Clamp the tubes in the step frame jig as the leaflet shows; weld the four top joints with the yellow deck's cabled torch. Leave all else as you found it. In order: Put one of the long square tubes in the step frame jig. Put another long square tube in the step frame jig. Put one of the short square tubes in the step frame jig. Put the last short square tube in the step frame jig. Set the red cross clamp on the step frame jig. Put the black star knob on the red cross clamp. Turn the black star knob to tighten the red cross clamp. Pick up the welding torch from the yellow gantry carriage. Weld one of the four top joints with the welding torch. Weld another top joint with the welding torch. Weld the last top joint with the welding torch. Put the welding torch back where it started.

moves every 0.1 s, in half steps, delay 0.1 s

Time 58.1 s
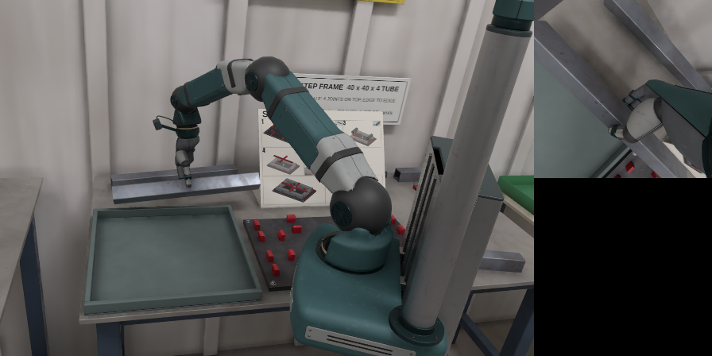C527 R469669554528568432483573566034t517525624i521574626m504573627e514573511

R560486453502502503500
R567488465502502503500
R574488479502502503500
R577490489502500503500
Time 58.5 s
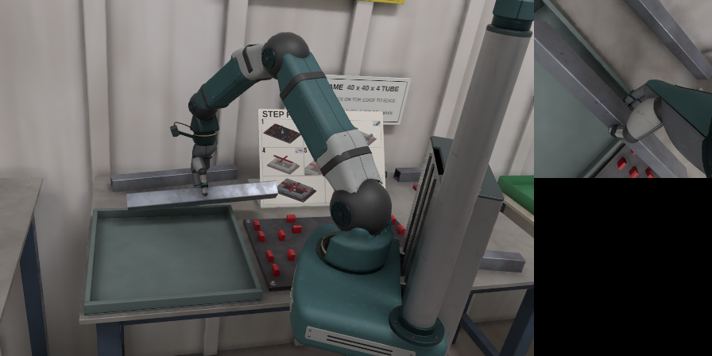C527 R483669546526570433482572567034t517525624i521574626m504573627e522560505

R578490498500500504500
R579492504
R578492510499500503500
R577492512499500503500
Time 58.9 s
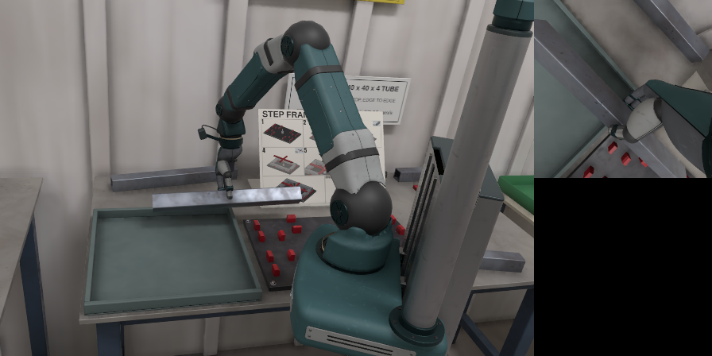C527 R500669547524570433480571568034t517525624i521574626m504573627e531555505

R575492513499500503500
R575492513499500503500
R575492513
R575492513499500503500
